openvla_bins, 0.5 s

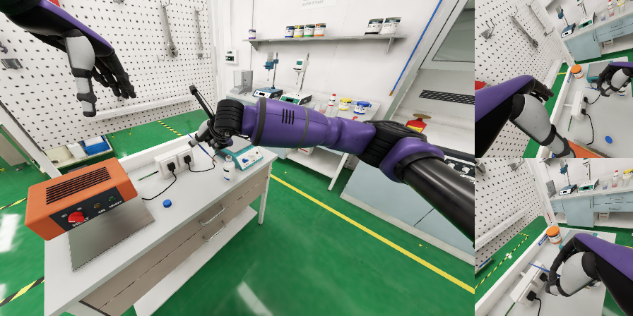R -195 -74 748, -74 39 54, 42 -35 84, 0, tips 30 70 196, 33 92 198, 12 79 110, -17 75 98, -39 73 89. L -415 -194 524, 0 82 58, 0 58 -82, 168, tips 26 19 216, 37 -183 218, 7 -183 219, -22 -184 213, -49 -181 180. Camera 614, 0 -82 -58

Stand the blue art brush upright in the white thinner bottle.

170 95 113 151 73 169 0 128 128 128 128 128 128 128 128 128 128 128 128 128 128 128 128 128 128 128 128 128 255 128 128 128 128 128 128 128 128 128 128 128 128 128 128 128
